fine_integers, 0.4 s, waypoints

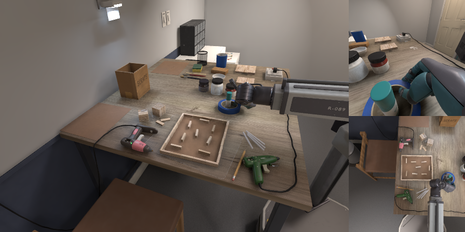R 280 -502 21, 4 -62 -78, -100 -6 0, 11, tips 17 31 122, 23 57 122, 7 56 123, -8 29 64, -17 31 56. Camera 890 181 549, -29 -77 -56, -92 38 -5
27983,-50212,2137,18872,-17884,6679,1095,1663,3059,12203,2292,5671,12164,716,5637,12285,-755,2893,6405,-1697,3112,5639

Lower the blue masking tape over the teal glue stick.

27978,-50182,2203,18869,-17887,6689,1361,1663,2940,12207,2364,5820,12178,716,5737,12285,-804,2843,6405,-1653,3112,5701
